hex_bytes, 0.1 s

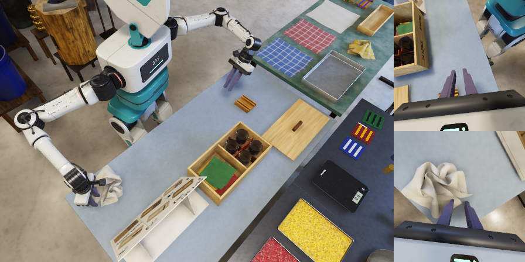R -423 1190 378, 0 100 0, -2 0 -100, 34. L 207 1051 963, -38 87 -32, -65 0 76, 22. Base. Camera 1211, 3 84 54, 100 -4 0

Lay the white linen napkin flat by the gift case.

800800810800800800BCF800800800800800800D3F800800800
